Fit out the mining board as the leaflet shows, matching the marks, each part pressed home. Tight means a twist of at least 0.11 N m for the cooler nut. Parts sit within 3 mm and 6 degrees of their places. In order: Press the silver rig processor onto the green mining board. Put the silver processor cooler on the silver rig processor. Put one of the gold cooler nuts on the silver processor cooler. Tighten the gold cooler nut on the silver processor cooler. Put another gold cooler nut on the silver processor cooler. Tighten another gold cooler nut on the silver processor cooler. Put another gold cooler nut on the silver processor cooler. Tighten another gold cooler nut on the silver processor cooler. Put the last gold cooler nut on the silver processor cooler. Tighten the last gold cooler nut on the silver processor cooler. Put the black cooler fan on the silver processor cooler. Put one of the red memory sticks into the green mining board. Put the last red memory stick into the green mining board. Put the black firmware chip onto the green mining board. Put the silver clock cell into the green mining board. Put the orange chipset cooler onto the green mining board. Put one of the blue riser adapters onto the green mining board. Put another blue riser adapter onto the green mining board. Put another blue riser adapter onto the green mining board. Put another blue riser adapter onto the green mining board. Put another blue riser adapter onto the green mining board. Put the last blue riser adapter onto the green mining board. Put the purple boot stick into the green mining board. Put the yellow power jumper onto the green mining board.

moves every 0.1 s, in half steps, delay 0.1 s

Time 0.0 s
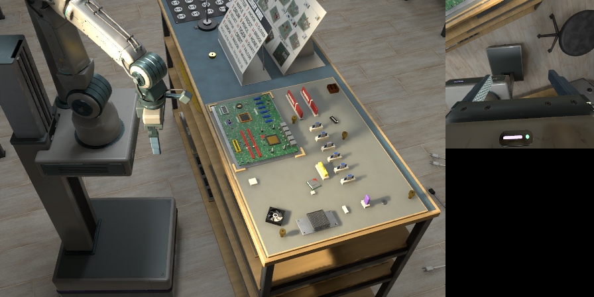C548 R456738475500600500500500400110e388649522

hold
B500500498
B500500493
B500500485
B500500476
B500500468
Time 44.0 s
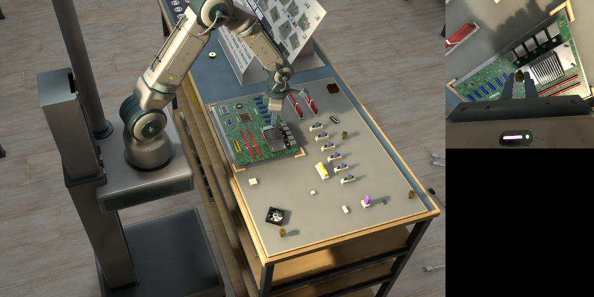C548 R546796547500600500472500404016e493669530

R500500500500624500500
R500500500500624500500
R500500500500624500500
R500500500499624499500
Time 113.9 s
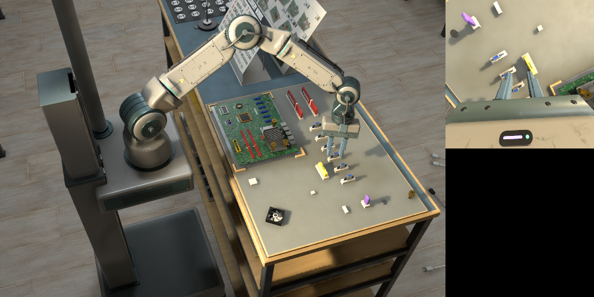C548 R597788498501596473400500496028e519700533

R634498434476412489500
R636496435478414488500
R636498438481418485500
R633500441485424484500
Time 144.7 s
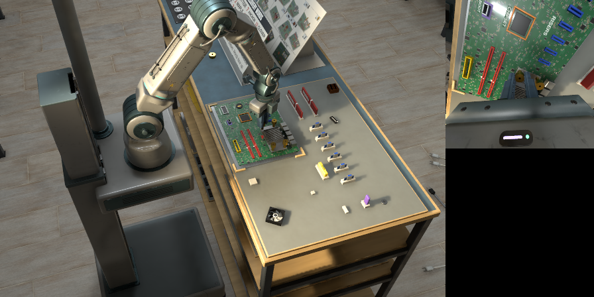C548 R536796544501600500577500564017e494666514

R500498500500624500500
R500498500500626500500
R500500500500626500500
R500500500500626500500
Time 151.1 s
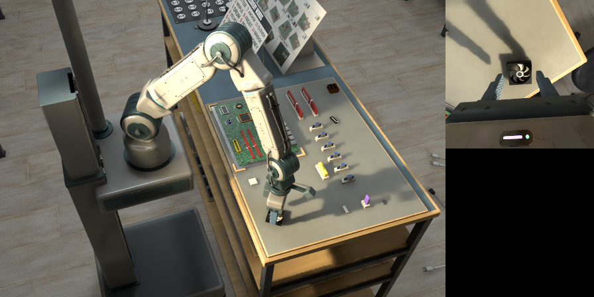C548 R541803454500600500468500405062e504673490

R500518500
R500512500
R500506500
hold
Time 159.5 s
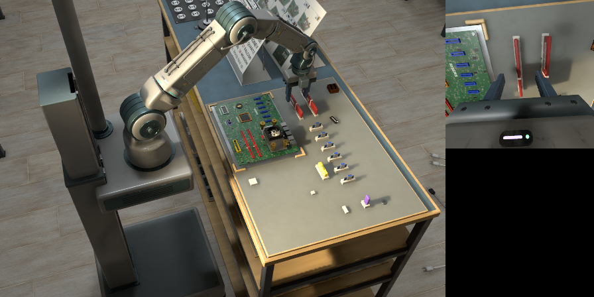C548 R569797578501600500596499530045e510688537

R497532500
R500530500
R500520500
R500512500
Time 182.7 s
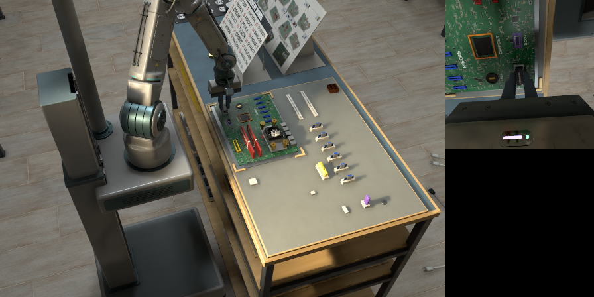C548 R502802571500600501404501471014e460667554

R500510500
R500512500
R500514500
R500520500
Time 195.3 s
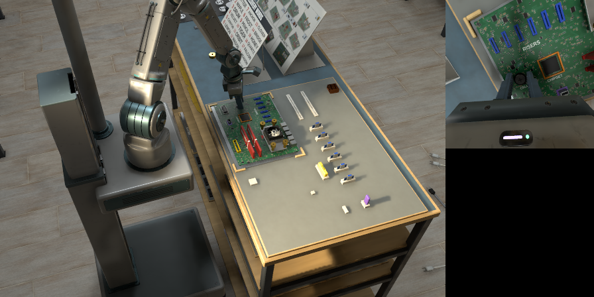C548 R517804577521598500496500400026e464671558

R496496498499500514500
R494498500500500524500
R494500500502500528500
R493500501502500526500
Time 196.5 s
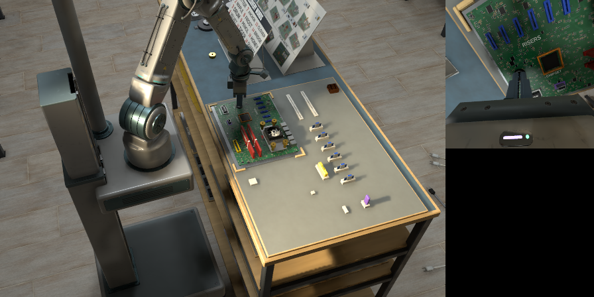C548 R516803577501600500496500400002e474670552

R500510500
R500510500
R500510500
R500516500
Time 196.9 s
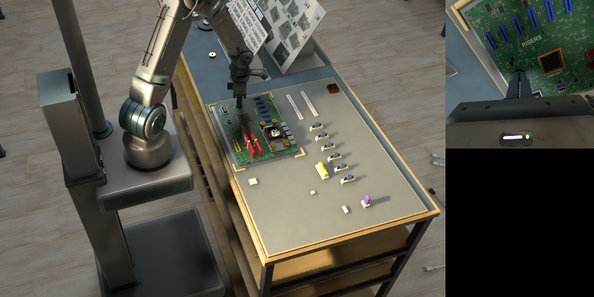C548 R516804577501600501496501400002e475671552

R500518500
R501520501
R501518501
R501514501
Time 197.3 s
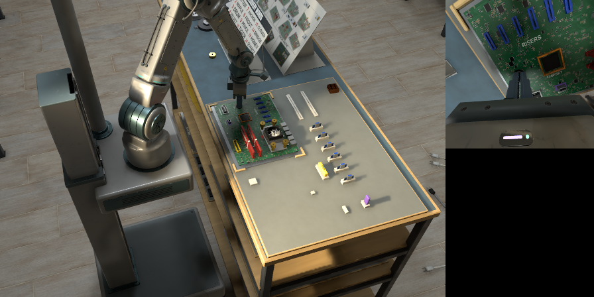C548 R516804577501600501496501400002e475671552

R500508500
R500504500
R499498501
hold
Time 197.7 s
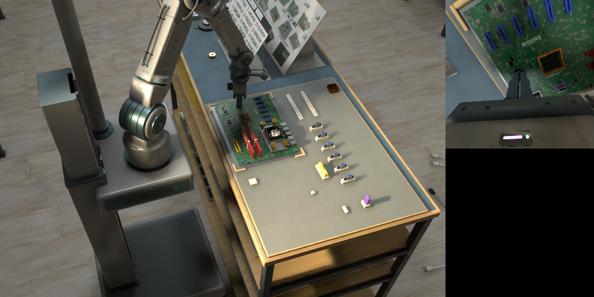C548 R516804577500600501496501400002e475671552

R500498500
hold
hold
R501496501500500500540
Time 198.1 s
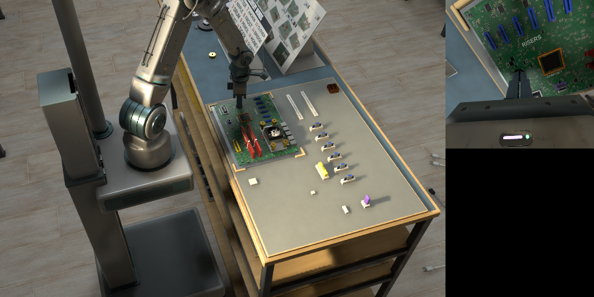C548 R516804577500600501496501400002e475671552

R506478503499498499540
R517460504499498499537
R550454513500496494500
R587462524500494492500
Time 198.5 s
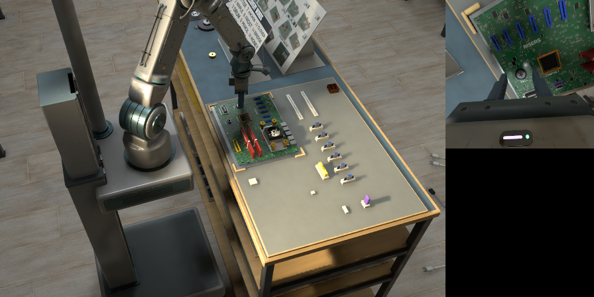C548 R518798577501600500497500400048e473669551

R619478532499490490500
R633492535500488489500
R640500537501488486500
R640502537501486486500
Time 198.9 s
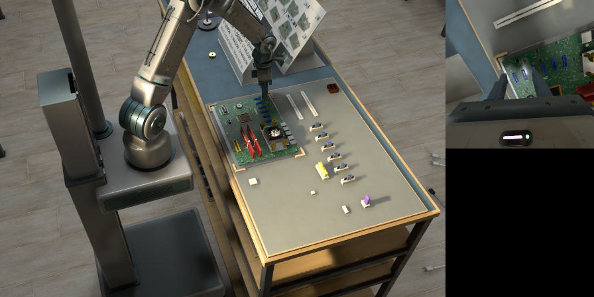C548 R546794585510599501505500400048e483677554

R638502538502486485500
R640500540502486485500
R640500540504486483500
R640500540504486483500
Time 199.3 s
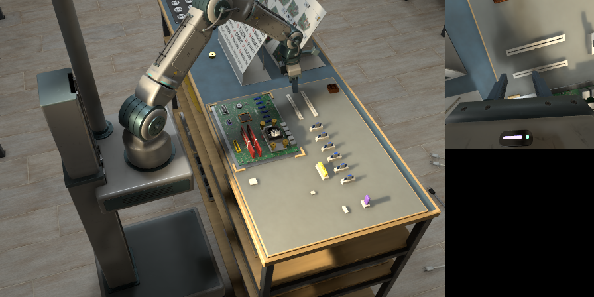C548 R571794592519598502514500401048e493686557

R637502537503488486500
R631502537502490487500
R612510533503492489500
R589518526503494492500
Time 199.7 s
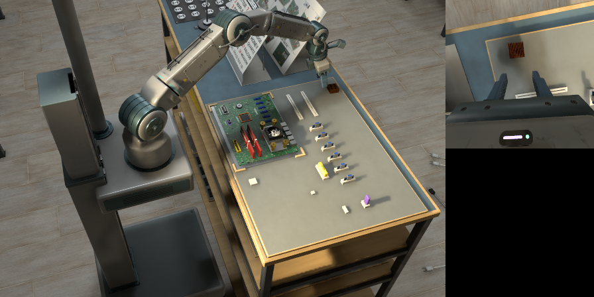C548 R600794601528596505522499402048e510711557

R556526517503496494500
R527530508502496496500
R507520505
hold
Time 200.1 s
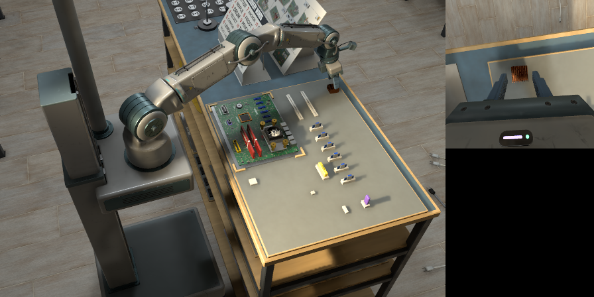C548 R608799603530595507525499403048e516723556

hold
R500500500
R500500500
R500510500
R500522500
R500528500
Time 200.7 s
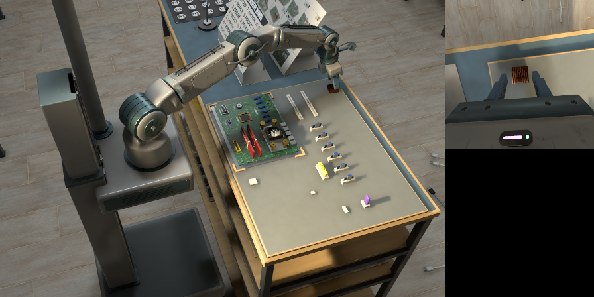C548 R608800603530595507525500403048e516724556

R500526500
R500518500
R500510500
R500506500
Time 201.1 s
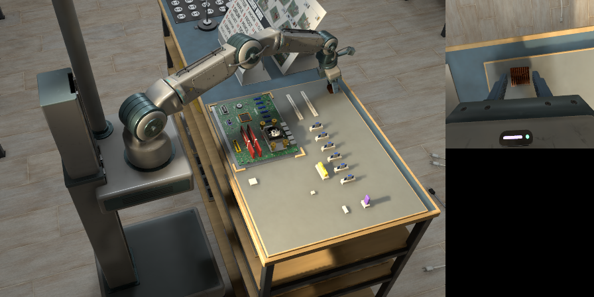C548 R608805603530595507525500403048e516727557

hold
hold
hold
R499498499501500499478
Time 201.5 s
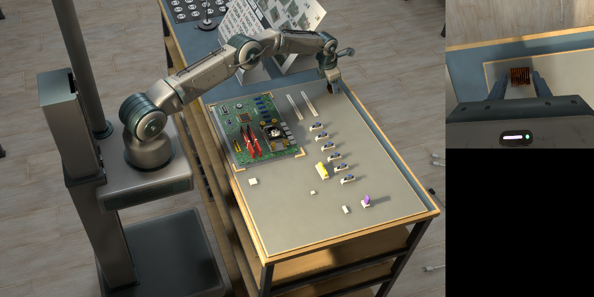C548 R608806603530595507525500403048e516728557

hold
hold
hold
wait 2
R499480499
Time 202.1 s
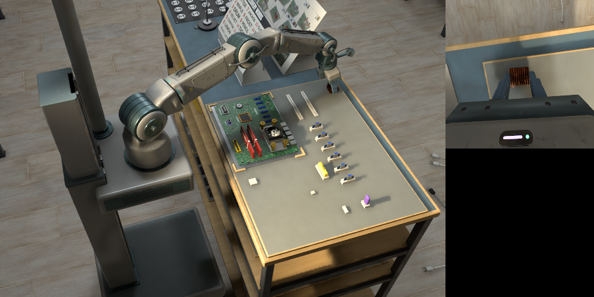C548 R608806603531595508525500403035e516726557

R490458495
R467440484
R438440470
R408456456e432364500
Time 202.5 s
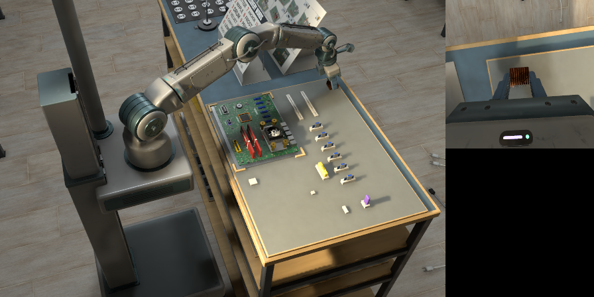C548 R605799602531595508525500403035e513717557

R388476448499498501500
R379492442
R378498441499498501500
R378502441499498501500
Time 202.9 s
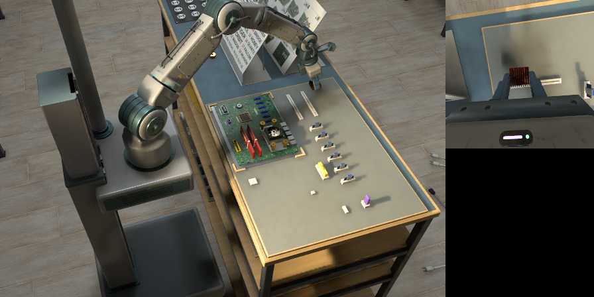C548 R585793592531595508526500403035e499691555

R378502444
R378502444499498501500
R378502441499496501500
R378502441
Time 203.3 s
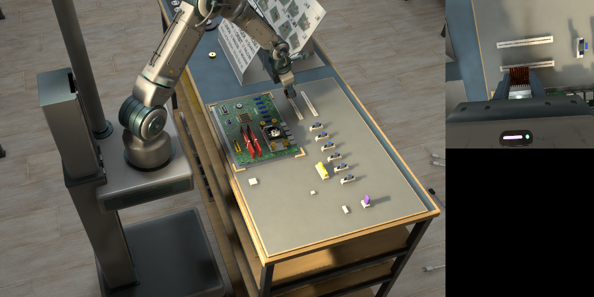C548 R560793580531595509527500404035e486675549

R379500442
R385500446
R390504449499498501500
R408516456
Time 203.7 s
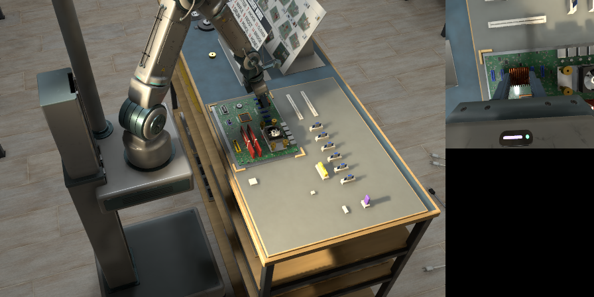C548 R535793568531595509528500404035e473664543

R432526467
R463534483
R485532492501500501500
R499520499
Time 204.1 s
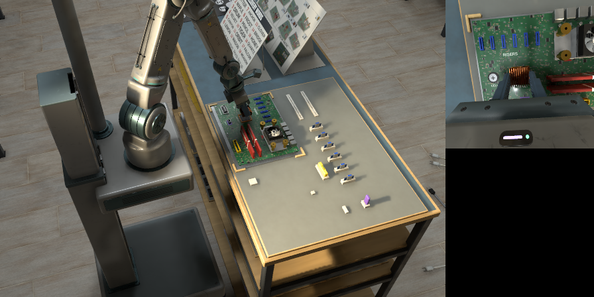C548 R520799562530595509529500404035e471663542

hold
R500500500
hold
hold
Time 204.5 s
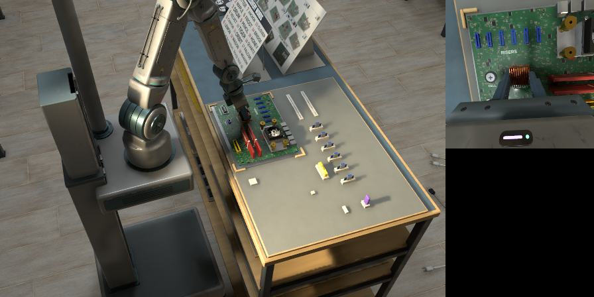C548 R520801561530595510529501404035e472664542

R500502500
R500506500
R500508500
R500508500
R500510500
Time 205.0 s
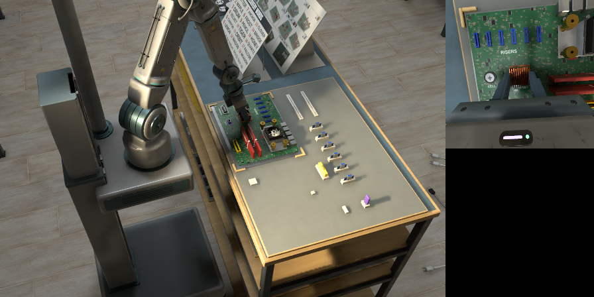C548 R520802561530595510529501404035e473664543

R499512501499498501500
R500516500
R499522499
R499524499
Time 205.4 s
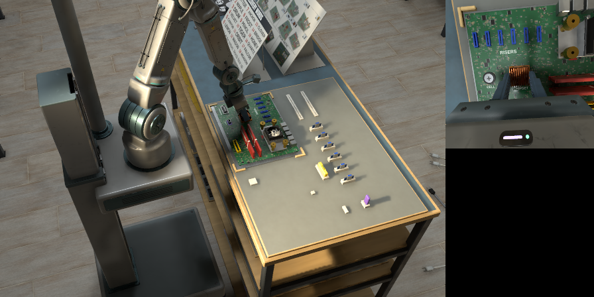C548 R521802561530595509530500405035e473665544

R497526500
R497520500
R497512500
R497504500
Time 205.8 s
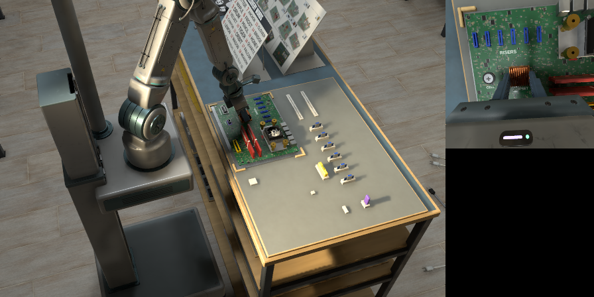C548 R521803561531595510530500405035e474665544

R497500500
R497498500
hold
hold
R500500500500500500500
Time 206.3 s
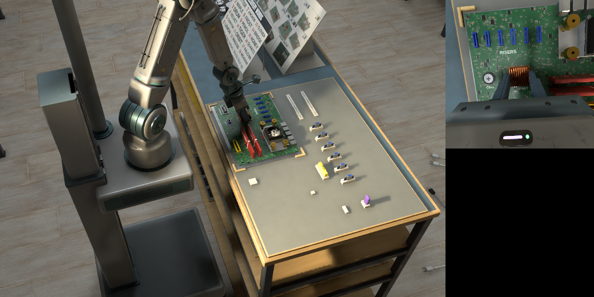C548 R521803561531595510530500405035e473665543

hold
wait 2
R500500500500500500511
hold
hold
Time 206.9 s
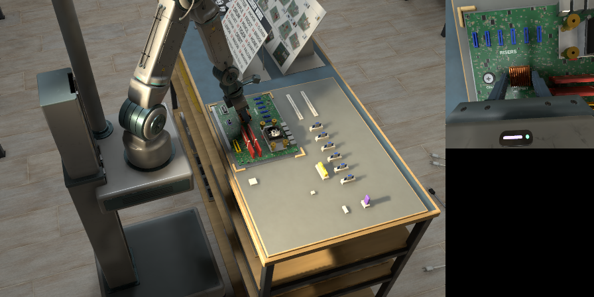C548 R521803561531595510530500405046e473665543

hold
R499492499
R499472499500500503500
R507450493
R527436476498500504500
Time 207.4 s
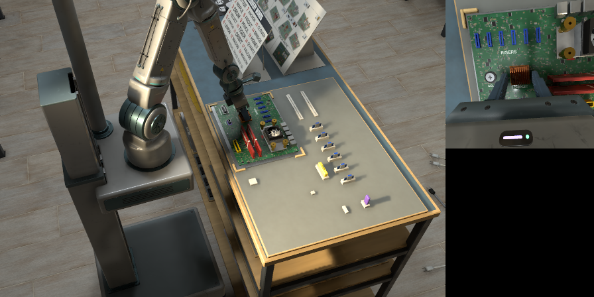C548 R521799561530595510530500405046e472663542

R553438454497500506500
R579456433497500508500
R594478419497502508500
R601494412498502510500
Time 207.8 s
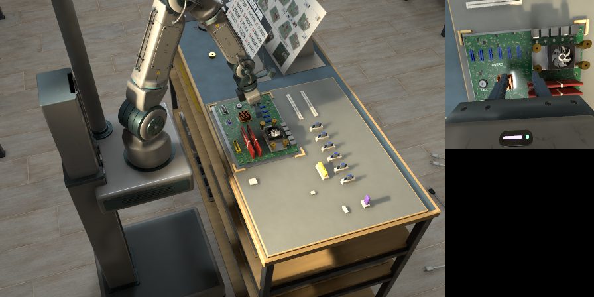C548 R533788550526596508530500405046e471658529

R599500412497500511500
R600500411497500511500
R600502414497502511500
R600502414497502511500
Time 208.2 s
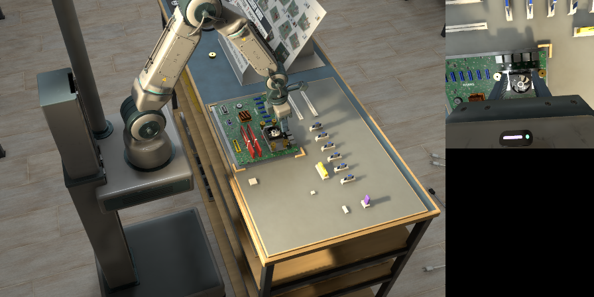C548 R554788532518598505529500404046e486662519

R600500411495502510500
R600500411497502508500
R600500414497502508500e568554473
R600500414498500510500e571562473
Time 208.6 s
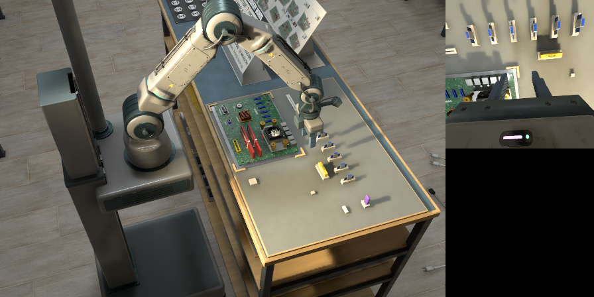C548 R574788514511599503528500404046e500670512

R598502415498500510500e571568468
R597504416497500508500
R587512423495502507500
R570526441
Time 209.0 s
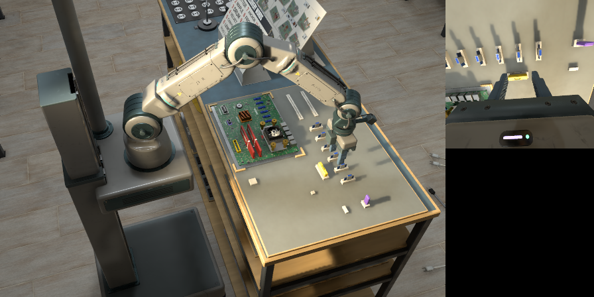C548 R594788497503600501528500404046e515684506

R549536458499500501500
R526538478
R510530493499500501500
hold
